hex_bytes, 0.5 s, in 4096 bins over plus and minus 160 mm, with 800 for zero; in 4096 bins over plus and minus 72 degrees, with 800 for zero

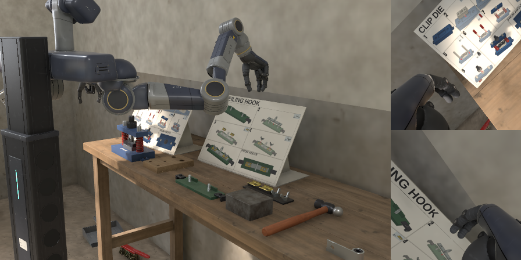R 221 206 1609, 9 97 -24, 75 9 66, 46, tips 15 17 124, 24 77 126, 6 77 125, -10 40 66, -22 39 60. L -510 323 2073, 0 100 0, -91 0 -42, 70, tips 15 -4 125, 24 -89 126, 7 -89 126, -10 -40 66, -22 -39 59. Base. Camera 526, 0 22 98, 100 0 0

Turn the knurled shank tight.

99338F7F376B8C678F84D800800800800800800800800800800800800800800800801800800800800800435800800800800800800800800800800800800800800800800800800
